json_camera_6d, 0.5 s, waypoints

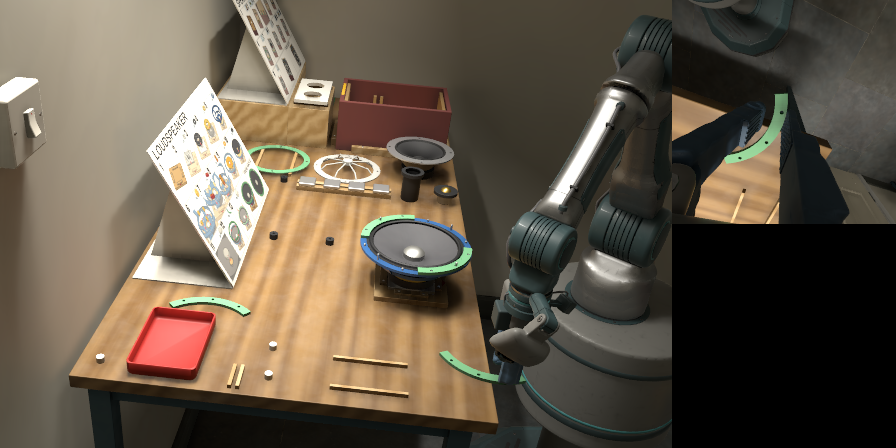R 279 242 1135, -7 87 50, 1 50 -87, 25. Base. Camera 762, 8 -87 -49
{"arm": {"position": [0.279, 0.242, 1.135], "rotation": [0.997, 0.061, 0.042, 0.007, 0.497, -0.868], "gripper": 0.025}, "base": [0.000, 0.000, 0.000]}

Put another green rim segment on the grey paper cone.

{"arm": {"position": [0.281, 0.247, 1.134], "rotation": [0.996, 0.034, 0.085, 0.057, 0.498, -0.866], "gripper": 0.025}, "base": [0.000, 0.000, 0.000]}
